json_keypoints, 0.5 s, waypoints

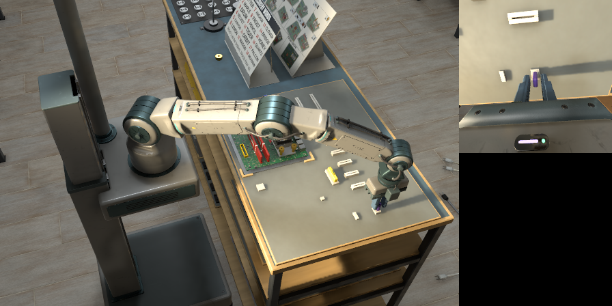R 668 -349 48, 0 0 -100, 100 -2 0, 20. Base. Camera -25 -1017 1257, 20 63 -75, 95 -32 -1
{"arm": {"points": [668.3, -348.4, 168.5, 648.5, -348.4, 48.5, 688.2, -349.1, 48.5]}, "base": [0.0, 0.0, 0.000]}

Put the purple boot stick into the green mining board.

{"arm": {"points": [668.3, -348.2, 169.0, 658.4, -348.4, 49.0, 678.4, -348.7, 49.0]}}
